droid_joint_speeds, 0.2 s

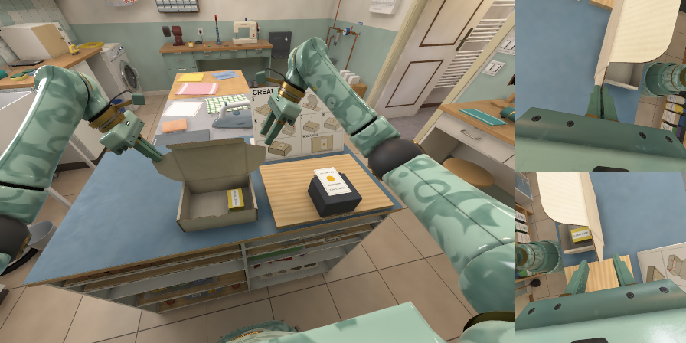R joints 76 23 -41 74 129 -132 2, 567 -132 228, -3 45 -90, 100 0 -3, 44. L joints 70 28 -35 76 129 -137 -1, 565 189 202, -2 -44 -90, -100 -2 3, 2. Torso joints 346. Base. Head -12 46. Camera 142 -16 524, 68 -14 -72, -20 -98 0

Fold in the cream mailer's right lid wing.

[-0.23, -0.17, 0.01, 0.03, -0.40, 0.20, -0.12, 0.60, 0.00, 0.00, 0.00, 0.00, 0.00, 0.00, 0.00, 0.97, 0.000, 0.000, 0.000, 0.00, 0.00, 0.00]
